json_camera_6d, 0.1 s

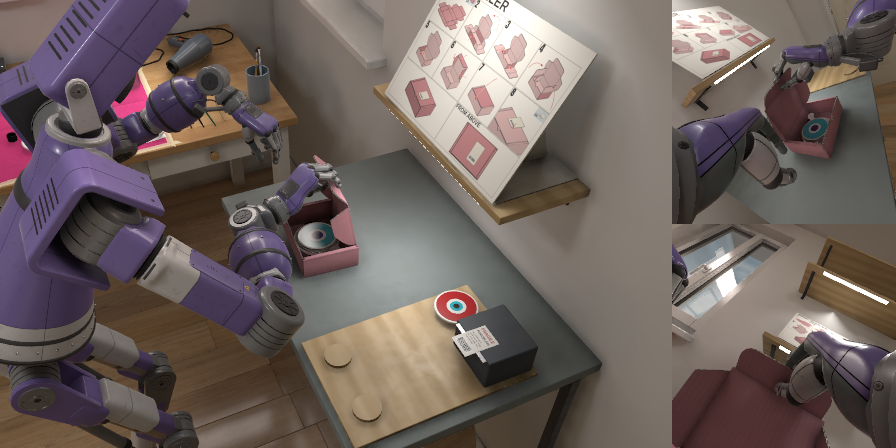R -15 -97 1459, 72 -5 70, 34 -85 -41, 0, tips 16 40 123, 21 56 126, 4 53 125, -13 49 122. L -165 -159 1594, 19 79 58, -87 -14 47, 14, tips 15 -26 124, 15 -67 125, 7 -43 75, -10 -40 66. Base. Camera 1891, 0 -75 -66
{"right": {"position": [-0.015, -0.097, 1.459], "rotation": [-0.612, -0.530, 0.588, 0.336, -0.846, -0.413], "gripper": 0.000, "thumb": [0.016, 0.040, 0.123], "index": [0.021, 0.056, 0.126], "middle": [0.004, 0.053, 0.125], "ring": [-0.013, 0.049, 0.122]}, "left": {"position": [-0.165, -0.159, 1.594], "rotation": [-0.456, 0.592, -0.665, -0.870, -0.137, 0.474], "gripper": 0.014, "thumb": [0.015, -0.026, 0.124], "index": [0.015, -0.067, 0.125], "middle": [0.007, -0.043, 0.075], "ring": [-0.010, -0.040, 0.066]}, "base": [0.000, 0.000, 0.000]}

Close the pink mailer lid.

{"right": {"position": [-0.013, -0.086, 1.468], "rotation": [-0.612, -0.528, 0.589, 0.239, -0.833, -0.499], "gripper": 0.000, "thumb": [0.016, 0.043, 0.122], "index": [0.021, 0.048, 0.123], "middle": [0.004, 0.051, 0.124], "ring": [-0.013, 0.047, 0.121]}, "left": {"position": [-0.164, -0.159, 1.594], "rotation": [-0.456, 0.591, -0.665, -0.870, -0.137, 0.474], "gripper": 0.014, "thumb": [0.015, -0.026, 0.124], "index": [0.015, -0.067, 0.125], "middle": [0.007, -0.043, 0.074], "ring": [-0.010, -0.040, 0.066]}, "base": [0.000, 0.000, 0.000]}
